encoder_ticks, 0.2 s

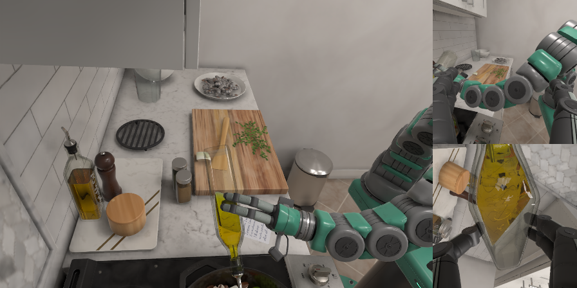R joints -33 10 -14 28 85 -21 -60, 729 -15 214, 92 -40 7, 15 50 85, 52, tips 0 -35 145, 12 33 146, -12 34 146. L joints 24 2 29 25 25 34 -12, 416 216 346, 9 -99 -7, -100 -9 1, 126, tips 0 75 145, 12 -74 147, -12 -74 147. Camera 867 347 707, -19 -74 -65, -98 19 8
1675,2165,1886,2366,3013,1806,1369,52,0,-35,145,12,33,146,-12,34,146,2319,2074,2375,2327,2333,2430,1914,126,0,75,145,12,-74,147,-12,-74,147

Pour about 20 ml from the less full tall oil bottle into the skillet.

1675,2164,1886,2366,3013,1806,1368,37,0,-4,135,12,10,140,-12,11,140,2319,2074,2375,2327,2333,2430,1914,126,0,75,145,12,-74,147,-12,-74,147
